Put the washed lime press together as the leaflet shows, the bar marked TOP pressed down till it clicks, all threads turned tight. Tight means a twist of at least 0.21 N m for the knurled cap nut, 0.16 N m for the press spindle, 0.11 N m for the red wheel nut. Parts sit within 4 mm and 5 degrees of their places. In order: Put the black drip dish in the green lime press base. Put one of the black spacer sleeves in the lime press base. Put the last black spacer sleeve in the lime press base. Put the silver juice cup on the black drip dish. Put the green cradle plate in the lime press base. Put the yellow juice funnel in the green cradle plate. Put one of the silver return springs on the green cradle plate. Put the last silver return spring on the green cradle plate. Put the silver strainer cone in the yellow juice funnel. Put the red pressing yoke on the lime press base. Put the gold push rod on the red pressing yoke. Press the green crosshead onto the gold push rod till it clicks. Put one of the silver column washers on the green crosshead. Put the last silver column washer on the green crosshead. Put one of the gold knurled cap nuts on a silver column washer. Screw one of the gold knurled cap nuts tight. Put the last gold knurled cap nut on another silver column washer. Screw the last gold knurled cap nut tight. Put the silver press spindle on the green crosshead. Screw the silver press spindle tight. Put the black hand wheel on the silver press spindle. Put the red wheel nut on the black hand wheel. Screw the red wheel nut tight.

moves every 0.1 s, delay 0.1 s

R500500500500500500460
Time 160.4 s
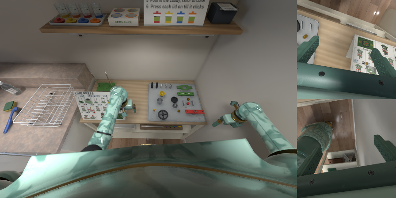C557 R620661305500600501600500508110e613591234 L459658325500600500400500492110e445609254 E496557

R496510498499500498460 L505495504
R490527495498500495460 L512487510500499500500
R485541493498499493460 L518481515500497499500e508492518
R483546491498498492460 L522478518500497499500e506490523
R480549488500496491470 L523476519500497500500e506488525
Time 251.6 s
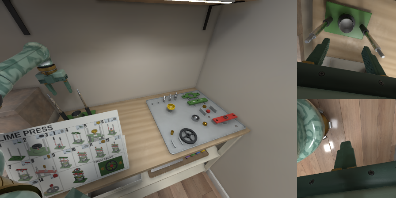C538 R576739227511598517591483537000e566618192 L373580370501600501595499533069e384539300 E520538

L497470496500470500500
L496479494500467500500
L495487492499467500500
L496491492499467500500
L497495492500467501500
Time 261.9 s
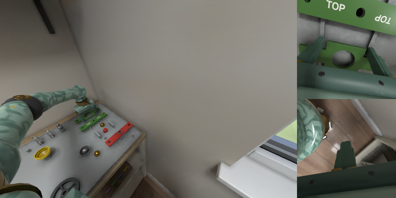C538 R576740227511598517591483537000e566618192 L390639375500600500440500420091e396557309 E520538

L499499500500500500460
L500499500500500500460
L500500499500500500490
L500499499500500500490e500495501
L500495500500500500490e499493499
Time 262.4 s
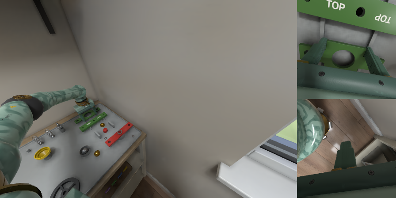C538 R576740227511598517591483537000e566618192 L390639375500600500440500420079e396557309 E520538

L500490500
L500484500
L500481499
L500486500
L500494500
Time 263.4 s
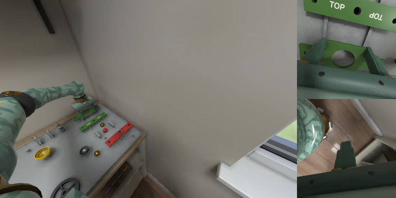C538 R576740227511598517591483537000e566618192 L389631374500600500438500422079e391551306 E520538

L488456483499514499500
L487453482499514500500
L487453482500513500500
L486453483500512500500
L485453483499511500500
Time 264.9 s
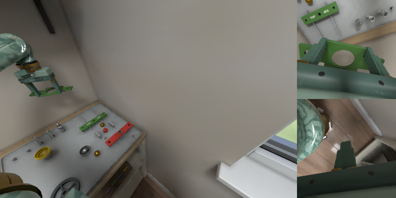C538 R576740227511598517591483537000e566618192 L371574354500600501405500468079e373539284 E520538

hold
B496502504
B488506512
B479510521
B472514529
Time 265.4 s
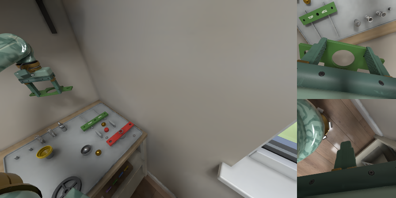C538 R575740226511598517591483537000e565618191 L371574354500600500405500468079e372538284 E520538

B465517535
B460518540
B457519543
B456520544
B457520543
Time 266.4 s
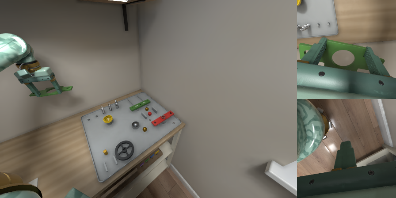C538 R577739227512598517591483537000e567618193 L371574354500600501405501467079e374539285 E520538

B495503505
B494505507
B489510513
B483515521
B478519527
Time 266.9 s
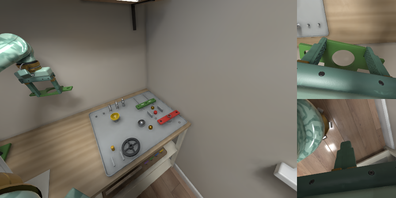C538 R575740226511598517591483537000e565618192 L371574354500600500405500468079e372538284 E520538

B474522532
B470525536
B468527539
B466528541
B467528540
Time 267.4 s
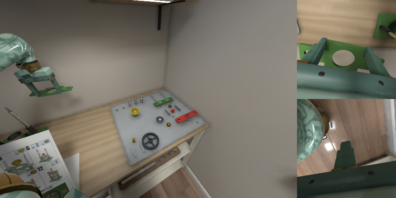C538 R576740227511598517591483537000e566618192 L371574354500600500405500467079e373538284 E520538

B468527538
B471524535
B475521530
B480517524
B486512517
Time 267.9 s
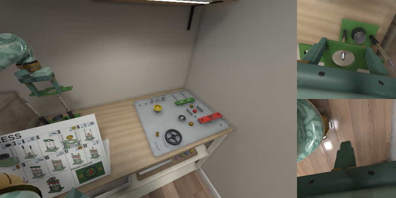C538 R576739227511598517591483537000e567618192 L371574354500600501405501467079e374538285 E520538

B492507510
hold
hold
hold
hold
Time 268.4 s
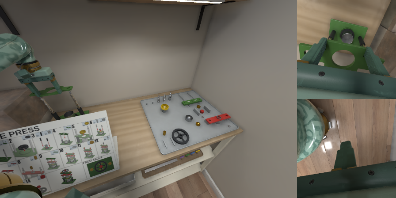C538 R576740227511598517591483537000e566618192 L371574354500600500405500467079e373538284 E520538

hold
L489501507
L479502516
L477500524
L481497528
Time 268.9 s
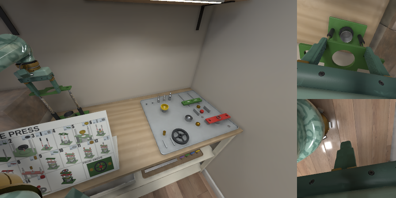C538 R576740227511598517591483537000e566618192 L367575357501600500405501468079e375538288 E520538

L487497526
L492498520
L496498511
hold
hold
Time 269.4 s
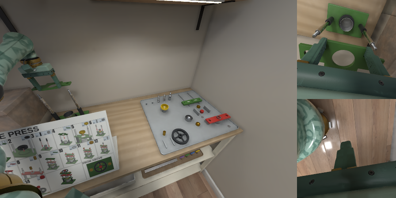C538 R576740227511598517591483537000e566618192 L361574368501600500405501467079e387534302 E520538

hold
L500499500
hold
L501501497
L503504491
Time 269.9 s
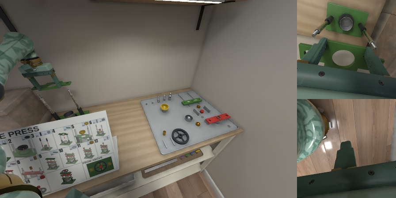C538 R576740227511598517591483537000e566618192 L360574368500600500405500468079e387534302 E520538

L504508486
L505509484
L505511486
L503514491500500499500
L501516496
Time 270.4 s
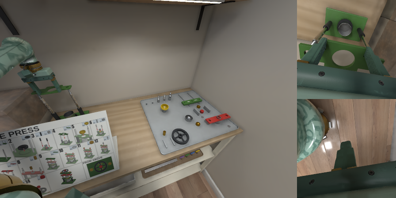C538 R576740227511598517591483537000e566618192 L362579363499600501405500468079e379538293 E520538

L500516499
L500512500
hold
L501500499
hold
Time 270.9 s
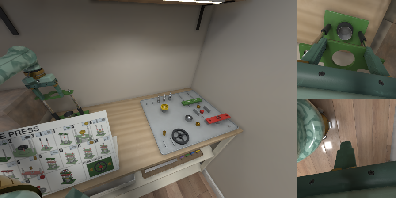C538 R576740227511598517591483537000e566618192 L363586362500600500405500467079e377540291 E520538

hold
L500500500
L500502500
L500502500
L500501500
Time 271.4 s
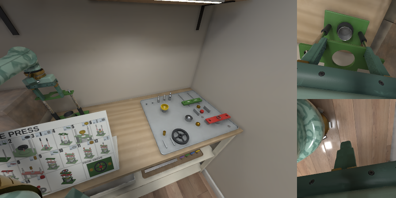C538 R576740227511598517591483537000e566618192 L363586362500600501405500467079e377540291 E520538

L500501499
hold
L500501499
L500503500
L500503500
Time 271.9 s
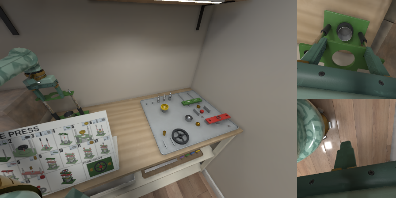C538 R576740227511598517591483537000e566618192 L363587362500600501405500468079e377540291 E520538

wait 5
L500499499
hold
hold
L499508499
L499518499
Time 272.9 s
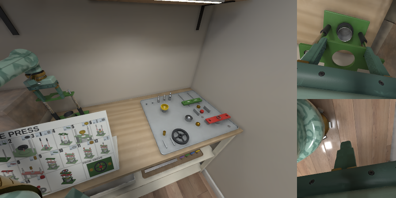C538 R576740227511598517591483537000e566618192 L363588361500600501405501467079e377540291 E520538

L500527499
L500530499500501500500
L500532499
L500532498
L499530498
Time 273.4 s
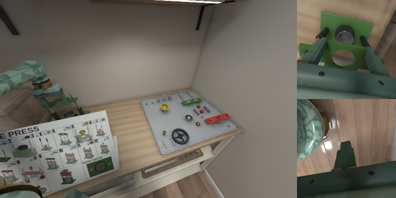C538 R576740227511598517591483537000e566618192 L363602362501600501405501468079e377543290 E520538

L499526498
L500521498
L500516498
L499512498
L499508498
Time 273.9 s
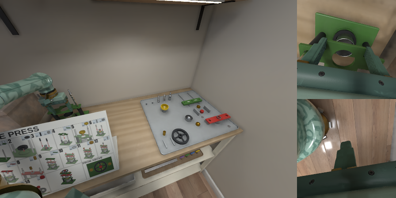C538 R576740227511598517591483537000e566618192 L363615361501600501405501467079e378546291 E520538

L499504498
hold
hold
L500499500500500500500
hold
hold
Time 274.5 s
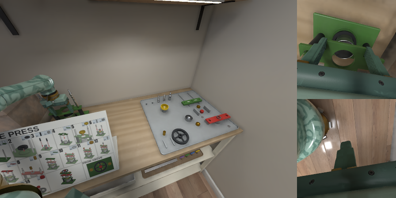C538 R576740227511598517591483537000e566618192 L363617362500600501405500467079e378547292 E520538

L500499499
L500500499500500500513
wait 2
L500499500
L500497500
L499491499500500499500
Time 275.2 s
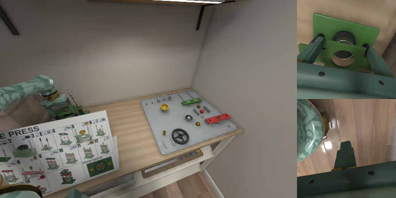C538 R576740227511598517591483537000e566618192 L363617362500600501405500467092e378547292 E520538

L499481498
L499468499500500500500
L500458500
L500450500
L500445500500500501500
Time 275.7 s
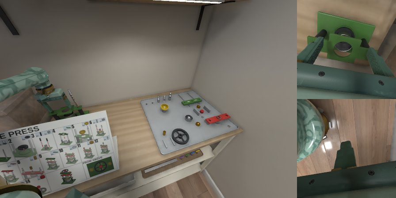C538 R576740227511598517591483537000e566618192 L362605361500600501405501467092e376544290 E520538

L500443500
L500446500
L500453500
L500465501
L501482501
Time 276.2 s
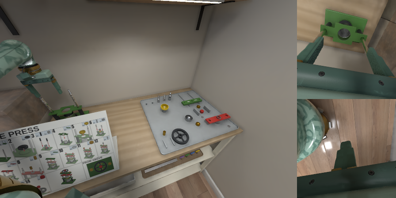C538 R576740227511598517591483537000e566618192 L362577361500600502405501467092e377539291 E520538

hold
L500500499
hold
B501499499
B506494495
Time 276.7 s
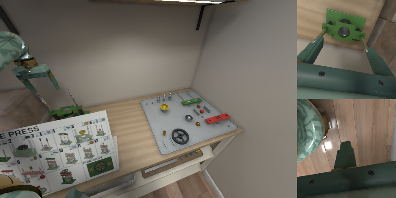C538 R576740227511598517591483537000e566618192 L362573361500600501405500467092e378538293 E520538

L501499501 B514487488
B521480482
B526474477
B528471475
B528472475
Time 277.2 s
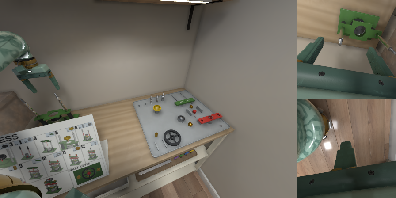C538 R576740227511598517591483537000e566618192 L362573361500600501405500467092e379537293 E520538

B526475477
B521479481
B514486488
hold
hold
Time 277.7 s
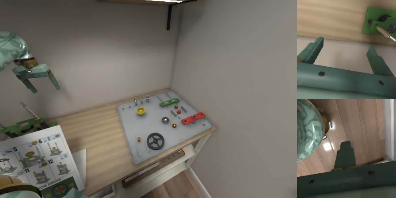C538 R576740226511598517591483537000e565618192 L362573361500600501405500467092e378537293 E520538

hold
hold
hold
hold
L499500499
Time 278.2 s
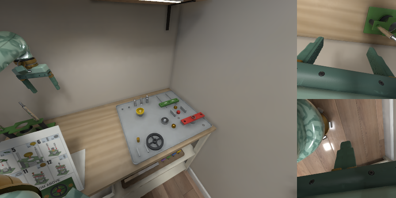C538 R576740227511598517591483537000e566618192 L362573361500600501405500467092e378537293 E520538

hold
hold
L503499500500501500500
L514499503500506500500
L528499506500511500482
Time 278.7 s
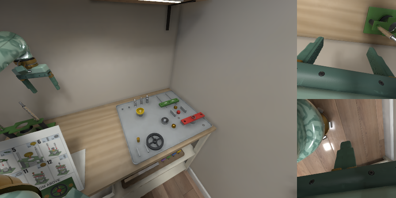C538 R576740227511598517591483537000e566618192 L362573361500600501405500468092e378538293 E520538

L542505508500513500500
L549511508500513500500
L552516508499512500500
L553518509499511499500
L554518509500510499500
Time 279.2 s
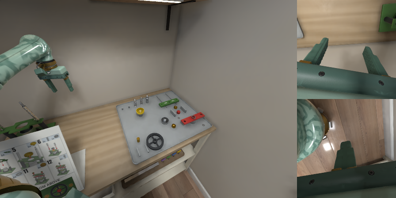C538 R576740227511598517591483537000e566618192 L383577365499600501401499488074e380539295 E520538

L553518508500510499500
L552518508500510499500
L552519508500509499500
L552519508500509499500
L552519508500509500500
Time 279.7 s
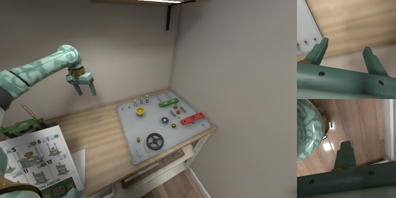C538 R576740227511598517591483537000e566618192 L411586370500600501400500506074e387542303 E520538

L552519508500510500500
L552519508500510500500
L552519508500509499500
L552519508500509499500
L552519508501510500500e535506519
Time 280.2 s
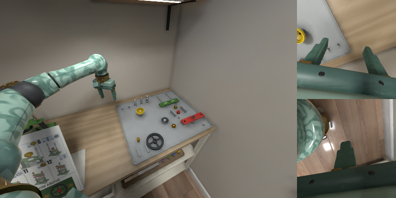C538 R576740227511598517591483537000e566618192 L438597375500600500403500523074e400547314 E520538

L552520508501510500500e537507517
L551520508500510500500
L551520508500510499500
L551521508501511499500
L548522508501512500500
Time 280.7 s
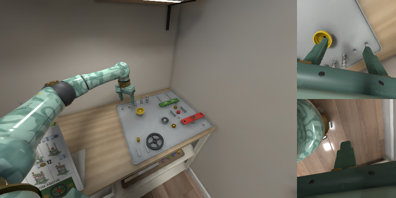C538 R576739227511598517591483537000e566618192 L465607380500600499409500540074e421552322 E520538

L538523506501512500500
L528520504501511500500
L513513502501507500500
L504504501
hold
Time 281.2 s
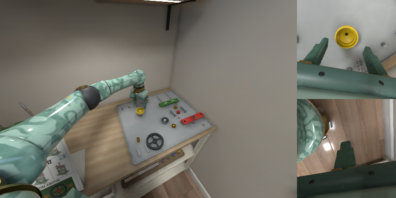C538 R576739227511598517591483537000e566618192 L483618382499600500418500557074e440557324 E520538

hold
hold
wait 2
L500500501
hold
hold
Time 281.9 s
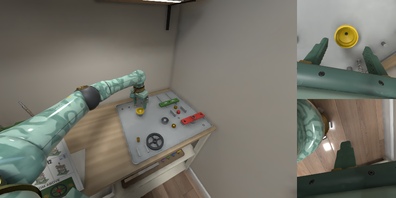C538 R576739227511598517591483537000e566618192 L483618383500600500418499557074e440557324 E520538

hold
L499510498
L499521497
L499526498
L500523499500500499500
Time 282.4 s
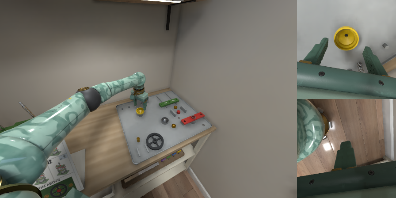C538 R576739227511598517591483537000e566618192 L482622382500600500418500557074e441559324 E520538

L500516499
L500510500
L500505500
hold
hold
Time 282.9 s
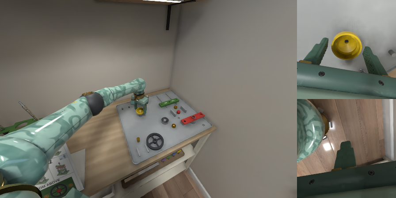C538 R576739227511598517591483537000e566618192 L482630382500600500418500557074e443563323 E520538

L500499499500500500497
hold
L500500500500500500497
hold
L500500500500500500497
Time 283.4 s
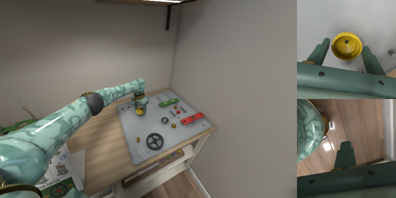C538 R576739227511598517591483537000e566618192 L482630382500600500418500557068e443563323 E520538

hold
L500499499500500500497
hold
L499499500500500500497
hold
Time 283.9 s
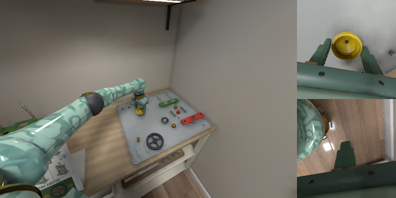C538 R576739227511598517591483537000e566618192 L482630382500600500418500557062e443563323 E520538

L500500500500500500497
hold
L500499500
L500494500
L500487500
L500478499
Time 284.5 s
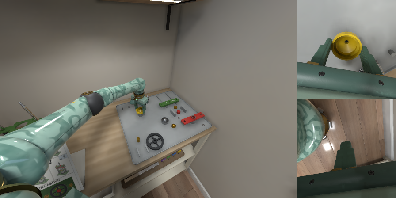C538 R576739227511598517591483537000e566618192 L482629382500600500418500557059e443563323 E520538

L500475499
L499482500
hold
L500499500
hold
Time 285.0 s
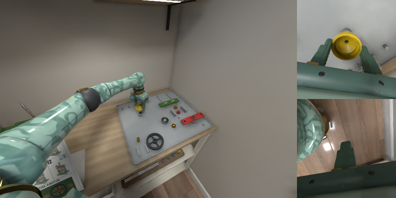C538 R576739227511598517591483537000e566618192 L482621382500600500418500557059e440559324 E520538

hold
hold
L486489500
L471479500500499500500
L459473500500498500500
L455473499
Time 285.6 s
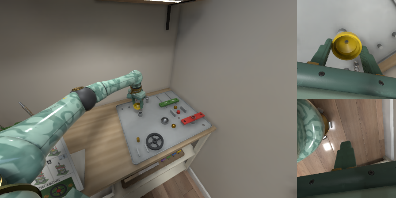C538 R576739227511598517591483537000e566618192 L477617382500600500418500557059e434557324 E520538

L452473499500499500500e461484495
L451473498
L451474497499499500500
L451474496499499501500
L452474496
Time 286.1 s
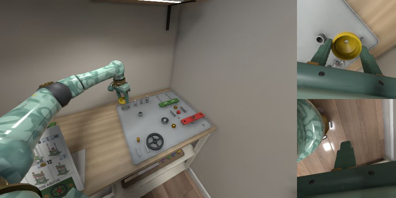C538 R576740227511598517591483537000e566618192 L453604381501600500416500555059e414551320 E520538

L452474496500499500500
L451475495500498500500
L451475495
L451475494
L452476494499499500500
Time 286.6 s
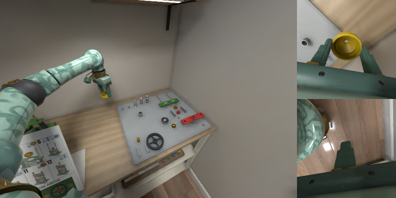C538 R576740227511598517591483537000e566618192 L428591379500600501415500553059e399545313 E520538

L452476493
L452476493
L452477492500499501500
L452477491
L452477491
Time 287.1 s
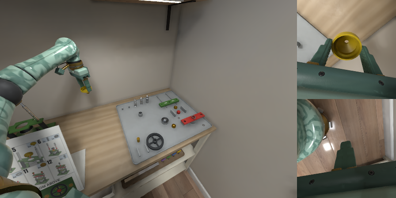C538 R576740227511598517591483537000e566618192 L403578375501600500415500552059e390540306 E520538

L452477490500499500500
L452479490
L452481489500499501500
L459488490500499501500
L467495492
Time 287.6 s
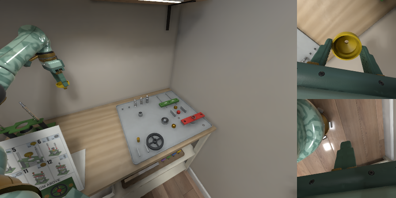C538 R576740227511598517591483537000e566618192 L377567370501600500414501551059e386536302 E520538

L481499495
hold
hold
hold
hold
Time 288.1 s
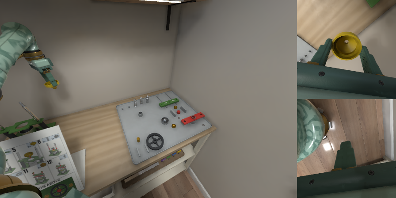C538 R576740227511598517591483537000e566618192 L368566367500600500414500551059e385535301 E520538

hold
B499501501
B495506503
B489512506
B484519510
B479524513
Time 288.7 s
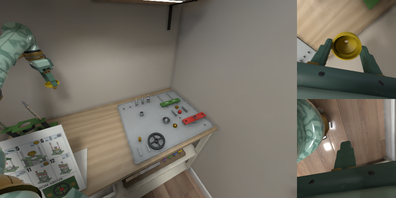C538 R575740227511598517591483537000e565618192 L368566367500600500414500551059e384535301 E520538

B476527515
B474529516
B473531516
B473531516
B475528515
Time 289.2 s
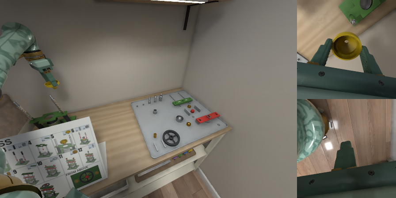C538 R576740227511598517591483537000e566618192 L368566367500600500414500551059e385535301 E520538

B478525513
B483520510
B488514507
B494507504
hold
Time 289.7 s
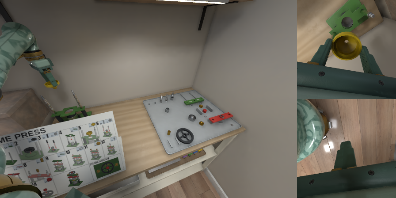C538 R577739227512598517591483537000e567618192 L369566367500600500414500551059e386535301 E520538

hold
hold
hold
hold
hold
